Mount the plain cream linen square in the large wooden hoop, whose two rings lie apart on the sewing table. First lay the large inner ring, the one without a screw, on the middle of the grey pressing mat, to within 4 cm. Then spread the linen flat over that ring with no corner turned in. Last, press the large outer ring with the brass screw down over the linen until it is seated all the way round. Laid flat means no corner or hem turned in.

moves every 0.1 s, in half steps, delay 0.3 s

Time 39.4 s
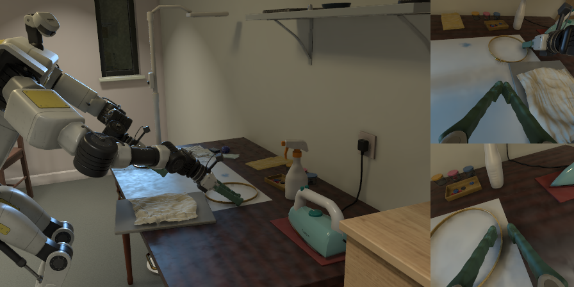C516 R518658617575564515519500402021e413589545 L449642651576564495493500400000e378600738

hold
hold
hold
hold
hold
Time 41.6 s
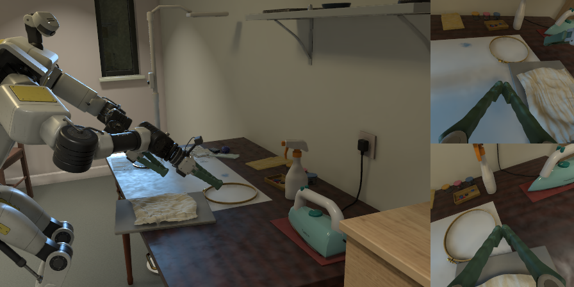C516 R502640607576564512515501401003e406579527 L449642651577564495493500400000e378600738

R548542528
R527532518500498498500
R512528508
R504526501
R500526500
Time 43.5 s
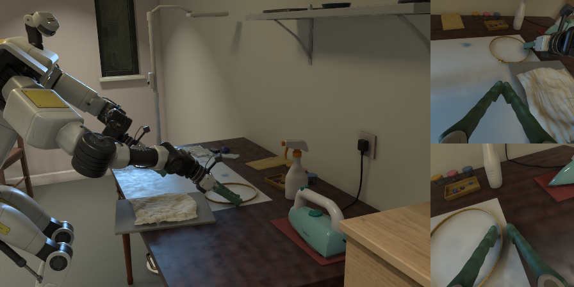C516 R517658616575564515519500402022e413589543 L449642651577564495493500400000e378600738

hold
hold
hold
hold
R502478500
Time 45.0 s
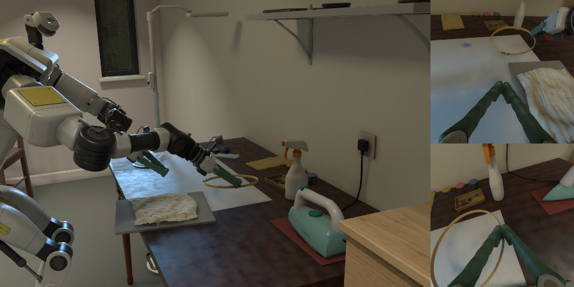C516 R518642616575564515519500402000e414583541 L449642651577564495493500400000e378600738

R452482470
R434482457502502502500
R425488452504504501500
R421496453504506501500
R421500453506506501500e453472439
R421502453506506501500e453466441
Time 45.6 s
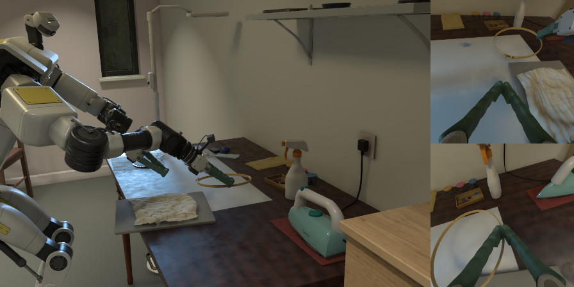C516 R512640612576564515519500402000e409581533 L449642651576564495493500400000e378600738

R421502453506506501500 L500500500
R419502453506508501500
R421502453506508501500
R421502453506506501500
R423502452506506501500
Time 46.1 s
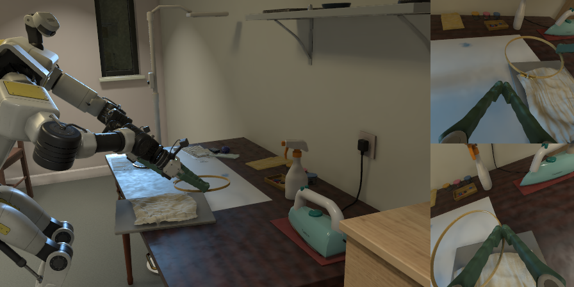C516 R488639598576564513513506401000e396573516 L449642651576564494493500400000e378600738

R421502453506508501500
R423504454506508501500
R434512461504506501500
R450520470504504499500
R473532482
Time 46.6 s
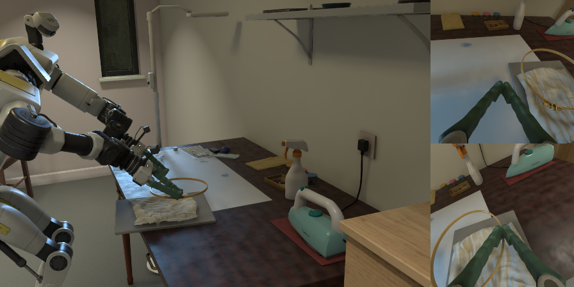C516 R466639585576564512506512401000e382561503 L449642651576564495493500400000e378600738

R493538493500502500500
R500526500
hold
hold
R500500500
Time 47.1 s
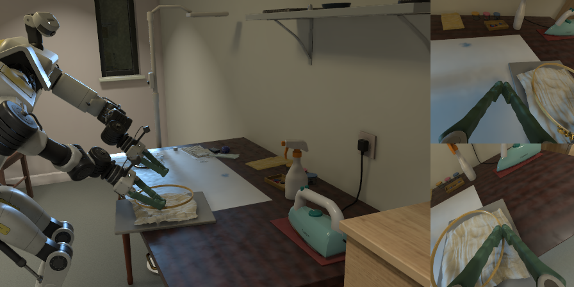C516 R455645578576564511502514401000e376559500 L449642651576564495493500400000e378600738

hold
R502510500
R502520502
R500524502
R500520500
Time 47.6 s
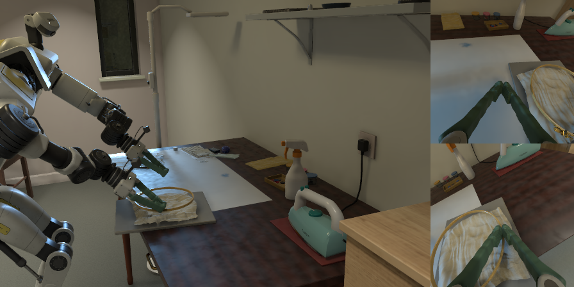C516 R455647578576564510502514401000e376560501 L449642651576564495493500400000e378600738

R500518500
R502514500
R500508500
R500502500
hold
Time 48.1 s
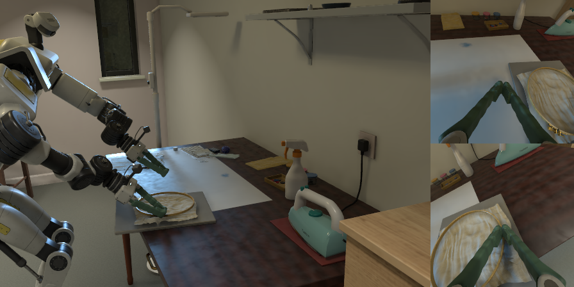C516 R455652578576564510502514401000e377564502 L449642651576564495493500400000e378600738

hold
hold
R500500500500500500510
R500500500500500500508
hold
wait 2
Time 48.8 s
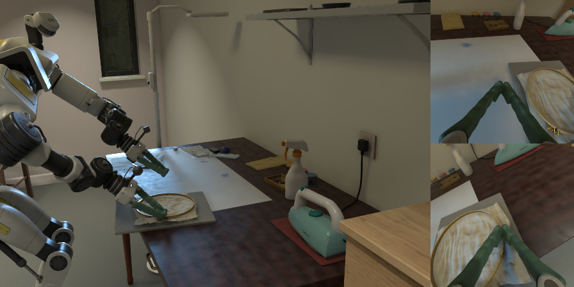C516 R455653578576564510502514401000e377565502 L449642651576564495493500400000e378600738

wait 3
R500478500 L505506473500496500500
R500458498498500500493 L513514445500492500500
R497466494490500500500 L515516422500490500500
R495488493480500499486 L516520416500490500500
R497510492480500499500 L513524435500494500500
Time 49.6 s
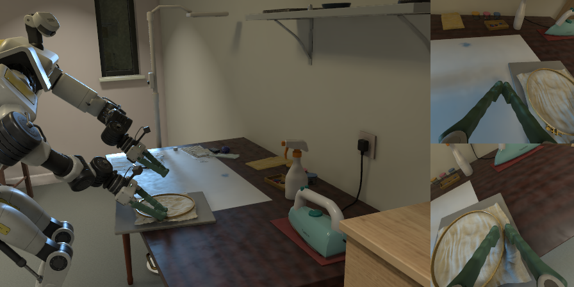C516 R455653578576564510502514401014e377564502 L449642650576564495494500400000e378600736

R497522494488500500500 L508528462500496500500
R498524498494500499500 L504526485
R500520500e508518509 L501522496
R500518500e507512507 L500520500
R502518500 L500518500
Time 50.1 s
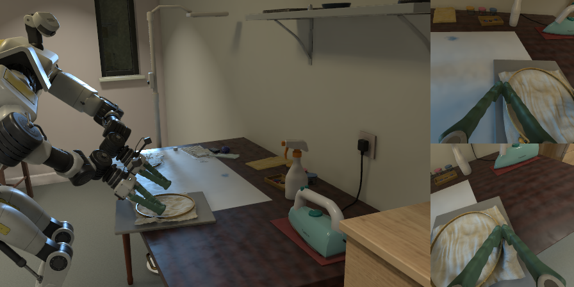C516 R454649576576564502502501400000e377566503 L453649631577564502502500400000e380595714

R500522500 L500520498
R500522500 L500522500
R500520500 L500522500
hold
hold
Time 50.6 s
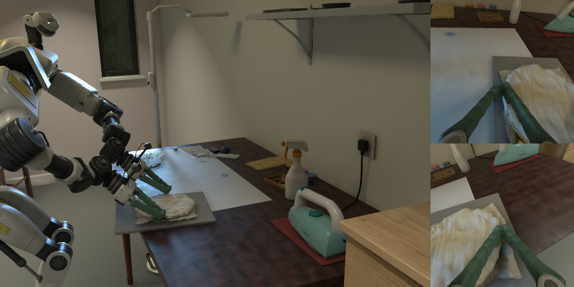C516 R454653576577564502502500400000e378570504 L453653631577564501502500400000e380595713

hold
L502520500
R500524500 L502526500
R500530500 L502532500
R500530500 L502532500
R500530500 L502530500
hold
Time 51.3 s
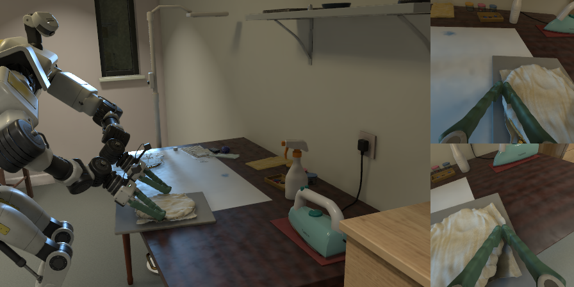C516 R454654576578563502502500400000e378571504 L453653631577564501502499400000e380595713

hold
hold
R500536500 L502538500
R502544500 L504544499
hold
hold
